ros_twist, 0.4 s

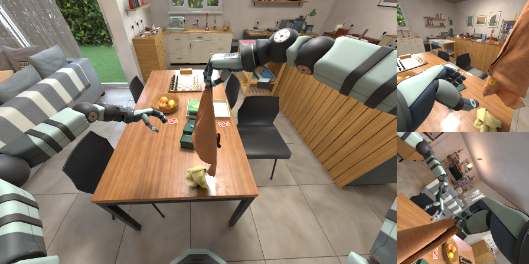R 548 -31 1326, 22 41 -88, 17 88 45, 0, tips 12 33 104, 18 41 105, 3 41 106, -11 39 102. L 587 161 1123, -28 -72 -63, -91 41 -6, 52, tips 12 -7 105, 17 -72 105, 4 -72 106, -10 -73 102. Base. Head 0 45. Camera 137 1 1533, 70 0 -71, 0 -100 0

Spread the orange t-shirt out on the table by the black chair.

right_twist: {linear: {x: -0.011, y: 0.003, z: 0.000}, angular: {x: -0.10, y: -0.04, z: 0.35}}
right_gripper: {position: 0.000}
right_thumb: {thumb_x: 0.000, thumb_y: 0.000, thumb_z: 0.000}
right_index: {index_x: 0.000, index_y: 0.000, index_z: 0.000}
right_middle: {middle_x: 0.000, middle_y: 0.000, middle_z: 0.000}
right_ring: {ring_x: 0.000, ring_y: 0.000, ring_z: 0.000}
left_twist: {linear: {x: 0.005, y: -0.004, z: -0.024}, angular: {x: -0.31, y: 0.19, z: -0.06}}
left_gripper: {position: 0.052}
left_thumb: {thumb_x: 0.000, thumb_y: 0.000, thumb_z: 0.000}
left_index: {index_x: 0.000, index_y: 0.000, index_z: 0.000}
left_middle: {middle_x: 0.000, middle_y: 0.000, middle_z: 0.000}
left_ring: {ring_x: 0.000, ring_y: 0.000, ring_z: 0.000}
cmd_vel: {linear: {x: 0.000, y: 0.000}, angular: {z: 0.000}}
head: {pan: 0.00, tilt: 0.00}
